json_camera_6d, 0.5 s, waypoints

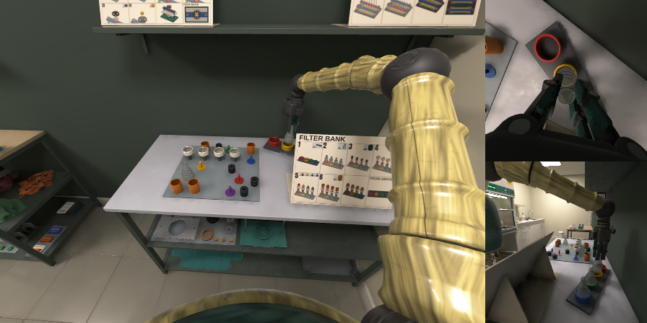R 269 -188 988, 0 77 64, 97 -14 17, 23. Base. Head -13 40. Camera 645, 0 -76 -64
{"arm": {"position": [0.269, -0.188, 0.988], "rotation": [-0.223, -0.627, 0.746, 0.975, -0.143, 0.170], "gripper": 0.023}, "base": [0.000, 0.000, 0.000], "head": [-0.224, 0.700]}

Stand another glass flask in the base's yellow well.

{"arm": {"position": [0.268, -0.186, 0.991], "rotation": [-0.222, -0.628, 0.746, 0.975, -0.143, 0.170], "gripper": 0.017}, "base": [0.000, 0.000, 0.000], "head": [-0.223, 0.700]}
